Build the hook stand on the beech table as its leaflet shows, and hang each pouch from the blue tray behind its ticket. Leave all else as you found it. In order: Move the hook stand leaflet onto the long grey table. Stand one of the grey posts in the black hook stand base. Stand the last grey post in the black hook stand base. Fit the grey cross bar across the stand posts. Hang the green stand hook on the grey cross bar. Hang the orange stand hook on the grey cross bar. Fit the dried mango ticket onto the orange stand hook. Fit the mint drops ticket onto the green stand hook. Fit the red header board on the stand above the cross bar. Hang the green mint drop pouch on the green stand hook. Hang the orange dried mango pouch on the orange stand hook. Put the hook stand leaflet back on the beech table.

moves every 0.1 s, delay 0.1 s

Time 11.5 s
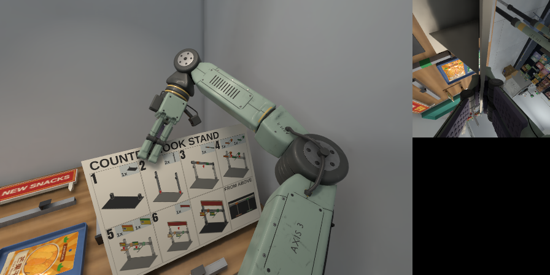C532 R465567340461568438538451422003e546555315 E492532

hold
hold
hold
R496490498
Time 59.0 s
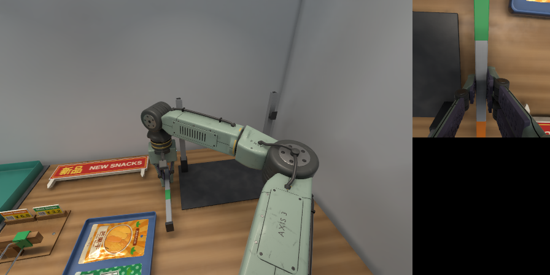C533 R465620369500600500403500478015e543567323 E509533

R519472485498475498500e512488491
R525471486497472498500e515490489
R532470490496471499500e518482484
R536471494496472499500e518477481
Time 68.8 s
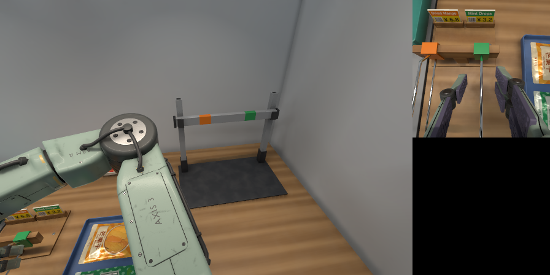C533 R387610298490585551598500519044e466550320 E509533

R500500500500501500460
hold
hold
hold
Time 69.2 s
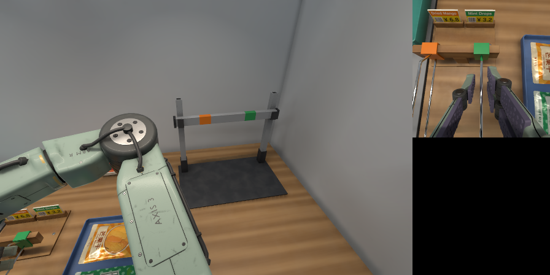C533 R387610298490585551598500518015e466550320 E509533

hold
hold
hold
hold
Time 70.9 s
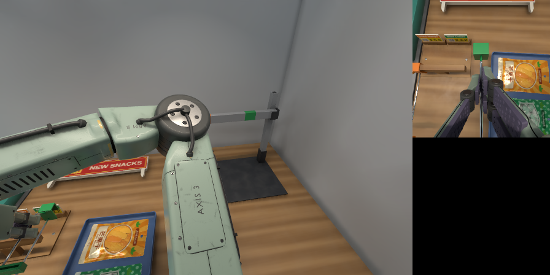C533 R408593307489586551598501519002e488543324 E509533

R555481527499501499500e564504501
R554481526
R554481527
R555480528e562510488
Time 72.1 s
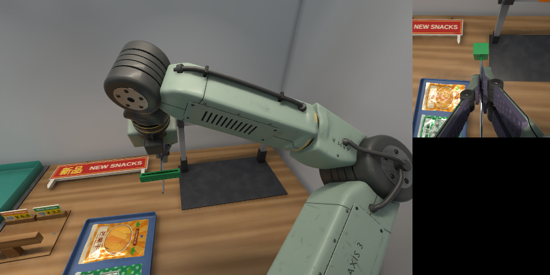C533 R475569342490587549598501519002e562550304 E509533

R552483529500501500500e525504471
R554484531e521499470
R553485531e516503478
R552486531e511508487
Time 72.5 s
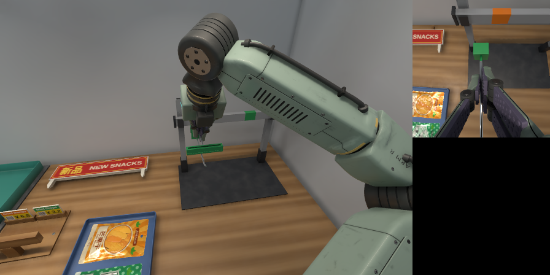C533 R497562355490587548598501518002e573552291 E509533

R552487533500500499500e508508492
R551488533e505505495
R551489533e503503497
R551491534e501502500
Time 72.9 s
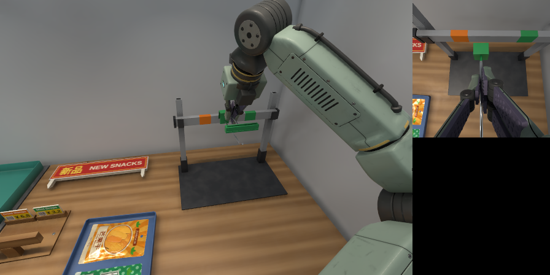C533 R522556370490587548598501519002e578556287 E509533

R546494533e498501504
R538497530e497500505
R528499524
R519500517
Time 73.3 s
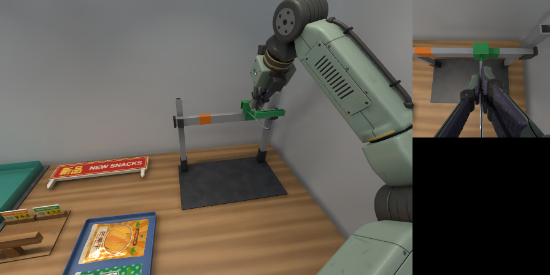C533 R537554381490587548598501519002e577556288 E509533

R509501509
hold
hold
hold
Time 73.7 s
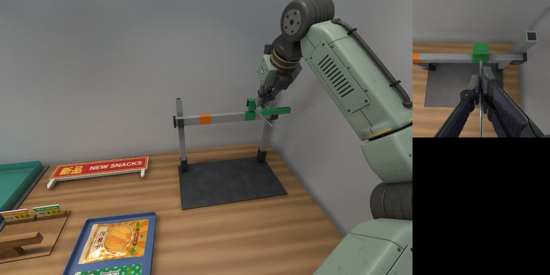C533 R541555384491587548598500518002e576556289 E509533

R498505499501501500500
R497509498502501500500
R497511498502501500500
R499510499
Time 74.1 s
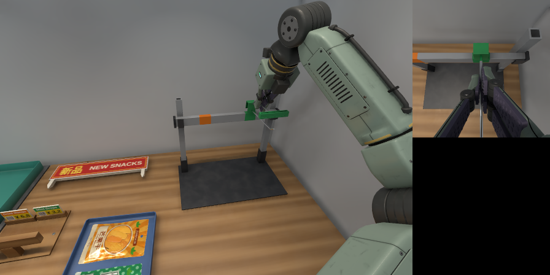C533 R540557384492586550599500517002e577558289 E509533

R500510500
R500511500
R500513500
R500515500
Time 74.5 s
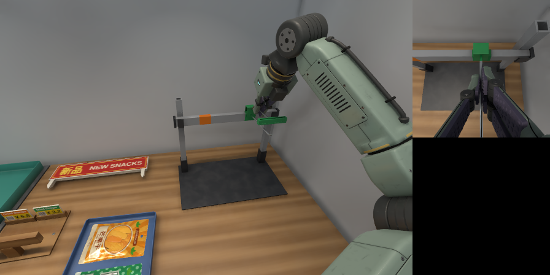C533 R540562384492586551599500517002e579561288 E509533

R500513500
R500508500
R500503500
hold
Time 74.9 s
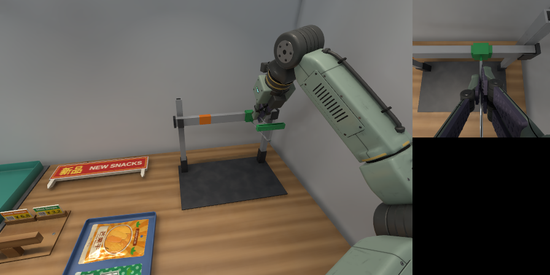C533 R540566384492586551599500517002e580565287 E509533

hold
R500502500499500500514
hold
hold
hold
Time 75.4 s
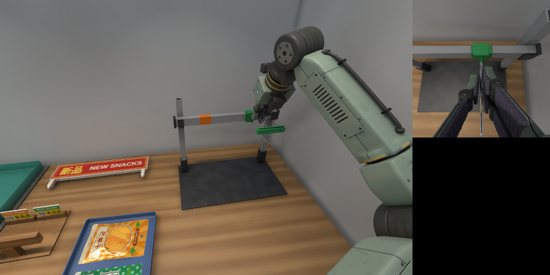C533 R540566384491586551599500517010e580565287 E509533

hold
hold
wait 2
R501490495500500500525e500491496
R501481489
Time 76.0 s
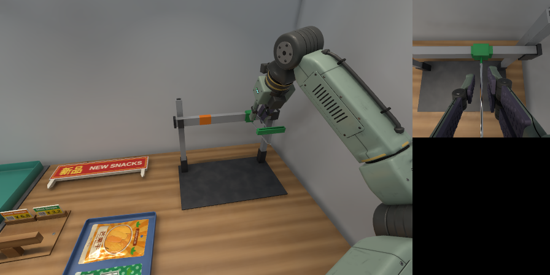C533 R540566384492586550599500517020e580565287 E509533

R498476484
R492479482
R479483479498500500500
R465488475e496485500
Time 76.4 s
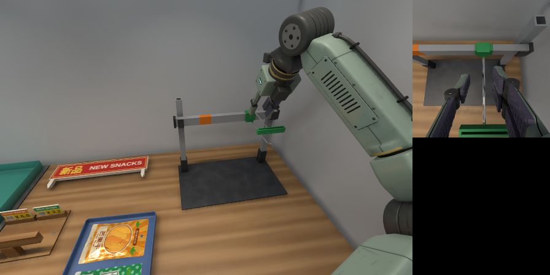C533 R539558378491586551599500517040e580560285 E509533

R453494472497500500500e494485503
R446500470496500500500e491485507
R442506470495499500500e488487512
R443511471495499500500e487488514
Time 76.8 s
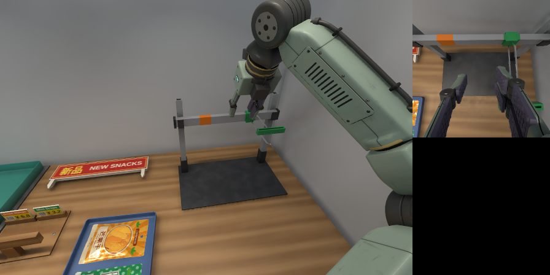C533 R521555367492588547599500517045e578554286 E509533

R443515471495499500500e485488516
R443518471494499500500e483488518
R445519472495499500500e481488519
R444520472495499500500e478486520
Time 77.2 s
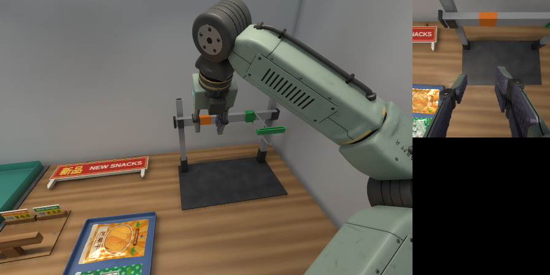C533 R498560355492591541598500517045e572549292 E509533

R443519471496500500500e474485521
R444518472496500500500e470484522
R443517472497499500500e466483523
R444516473497499500500e461491529
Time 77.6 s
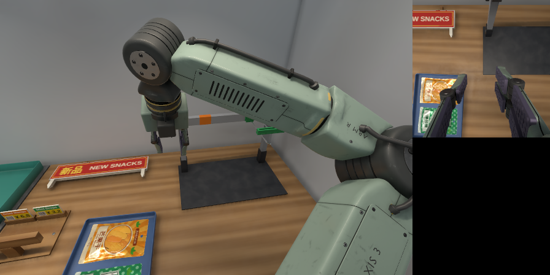C533 R472569341493593536598500517045e558540302 E509533

R444516472497499500500e455498534
R444515473497500500500e451498532
R444515473498500500500e446502532
R443515472498499500500
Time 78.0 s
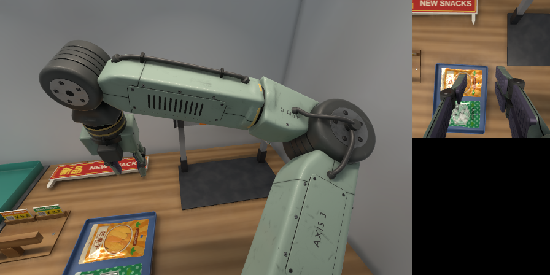C533 R452575331494594533598500518045e543539312 E509533

R443515473e439506525
R443514473499500501500e438506520
R443514473499500501500e438502512
R443513474e438499505
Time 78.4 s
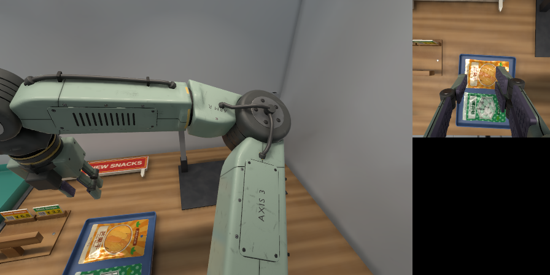C533 R428581319494595530598500518045e517540323 E509533

R444513474e435510505
R443514474499500501500
R442515474
R443513474
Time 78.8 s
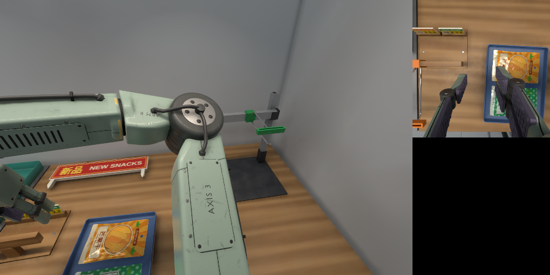C533 R401588307495596529598500518045e484543323 E509533

R442513474500499501500e443504483
R443513475e445505479
R447513477e450507478
R454512480500500501500e458508479
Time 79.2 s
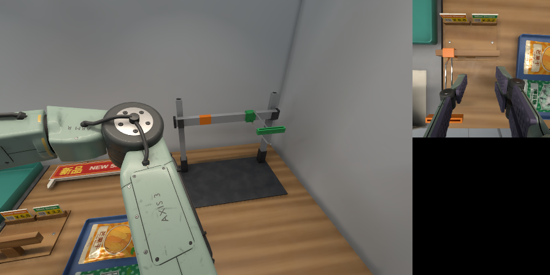C533 R381592297495596529598500518045e465545317 E509533

R466509487
R476507492
R488504497
hold
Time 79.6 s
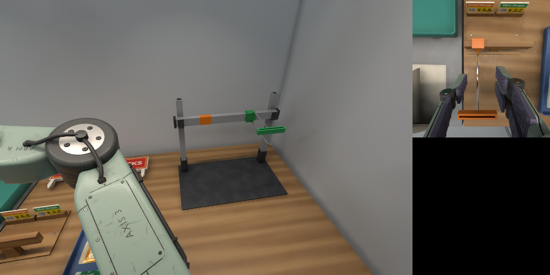C533 R366597290495596529598500518045e451548309 E509533

hold
hold
hold
hold
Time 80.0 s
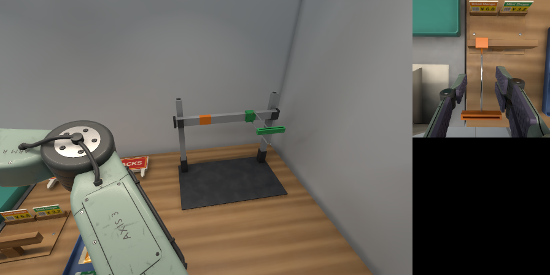C533 R365597290494596529598500518045e450548309 E509533

R500509502
R500519504499500499500
R499524506
R499523506e501508504
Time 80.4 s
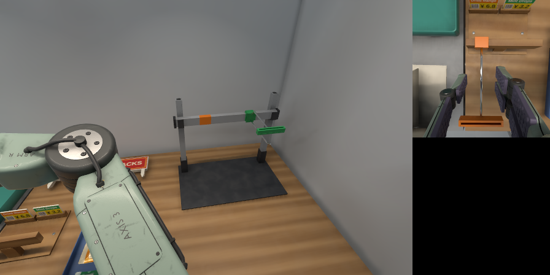C533 R364602291495596528598500518045e450551310 E509533

R499521506
R499517505
R500511503
hold
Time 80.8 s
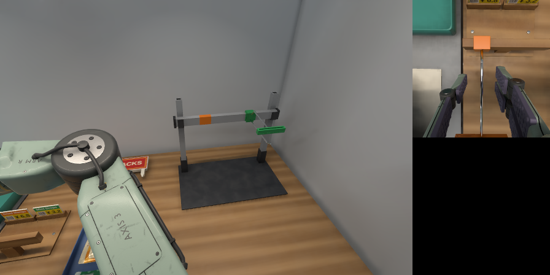C533 R364610293495596528598500518045e450554312 E509533

hold
hold
R500500500500500500460
R500500500500500500460
R500500500500500500460
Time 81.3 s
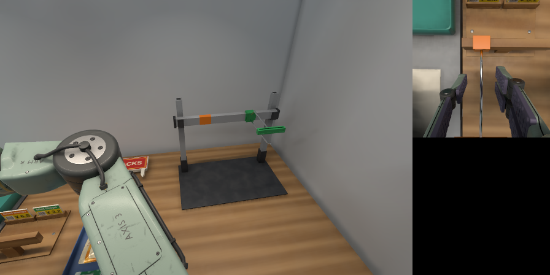C533 R364610293495596528598500518043e450555312 E509533

R500500500500500500460
hold
hold
hold
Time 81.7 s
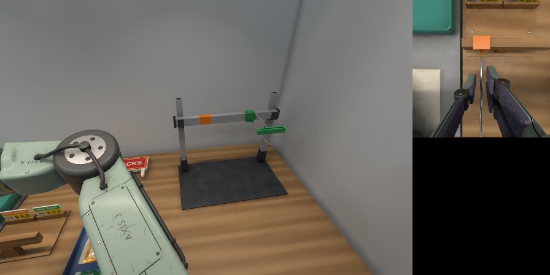C533 R364610294495596528598500518012e450555312 E509533

hold
hold
hold
hold
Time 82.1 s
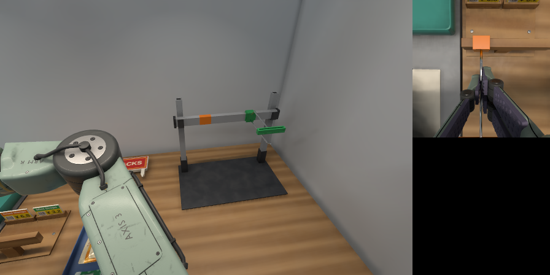C533 R364610294495596528598500518002e450555312 E509533

hold
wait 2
R500489500
R500477500
R501470501
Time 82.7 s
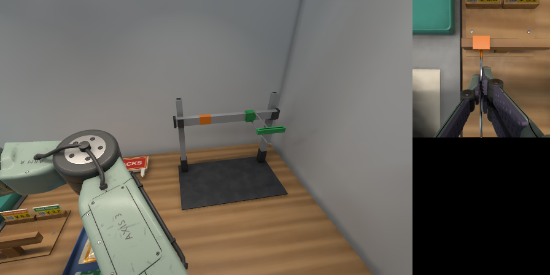C533 R364609293495596528598500518002e450554312 E509533

R503469502e504484496
R512472507e513483502
R524475512
R538479519
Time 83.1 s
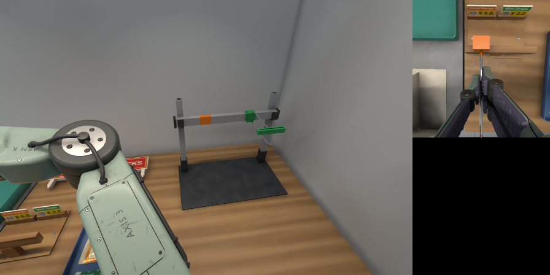C533 R366597295495596528598500518002e453548311 E509533

R547479524
R554480527e554489520
R556482527e556490517
R556484526e556493514
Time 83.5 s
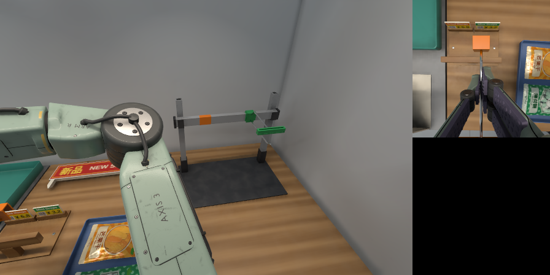C533 R384588304494596528598501519002e471544319 E509533

R557484526e558496512
R557484524e557499508
R558484524e558501505
R559484523e558503502
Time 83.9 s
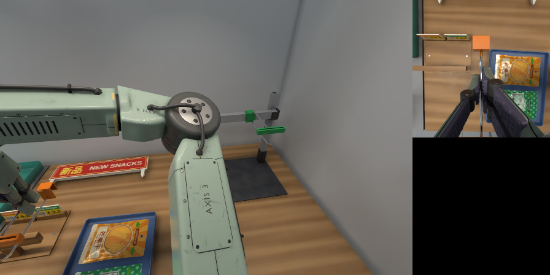C533 R410581316494596528598500519002e501542325 E509533

R558485522e556505498
R559484522e555507495
R558483522e553508492
R559481522e557498482
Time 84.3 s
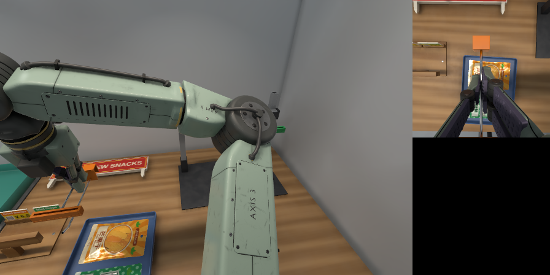C533 R431575324494596528598500519002e519544324 E509533

R559481523e556495476
R557480524e549500477
R555481528e545497473
R553482533e539498474
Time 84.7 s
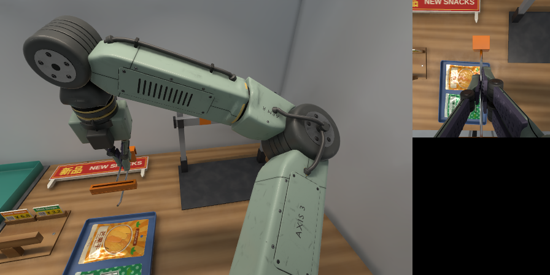C533 R455567333494596528598500519002e541544316 E509533

R550482537e531500478
R547485540e525497479
R545487544501501500500e519496482
R543489546e513502490
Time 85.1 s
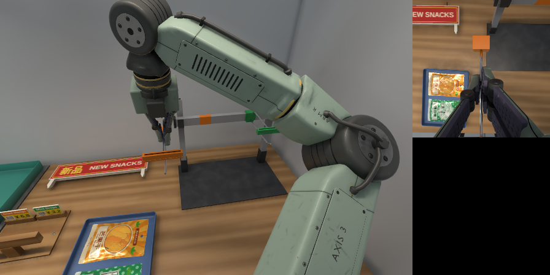C533 R478559350495596527598500519002e557543305 E509533

R542491547e507506497
R539494545e503505500
R532495538e500504502
R524497530e499502502
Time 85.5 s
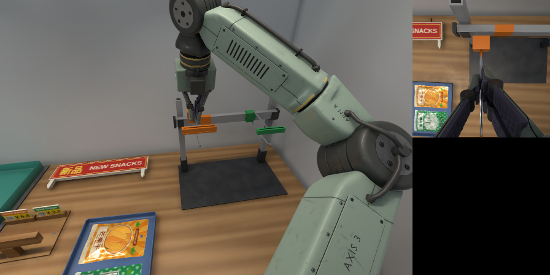C533 R495556368494596528598501518002e559545304 E509533

R515498521
R508499511
hold
hold
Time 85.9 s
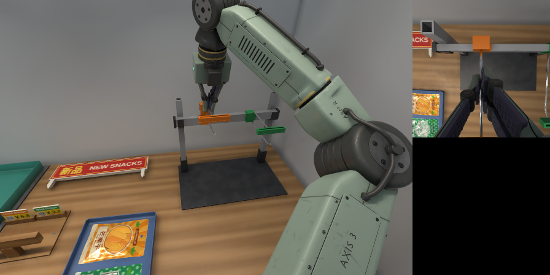C533 R501555376495596528598500518002e558545305 E509533

hold
R500506500502500500500
R500511499503500500500
R501512499
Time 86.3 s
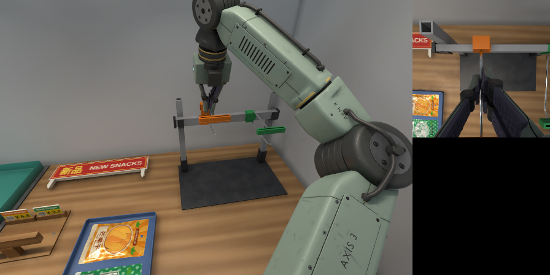C533 R501556376495595530598500518002e559546305 E509533

R500510500
R500510500
R500511500
R500513501
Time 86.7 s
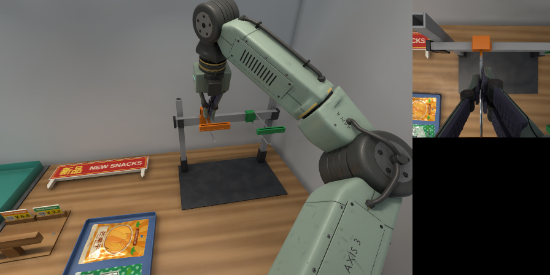C533 R501560376495595531598500518002e561549304 E509533

R500514501
R500512501
R500508500e503502498
R500504500
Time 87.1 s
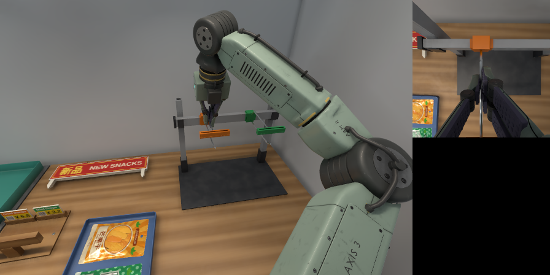C533 R501566376495595531598500518002e563553304 E509533

hold
hold
R500502501499500500514
hold
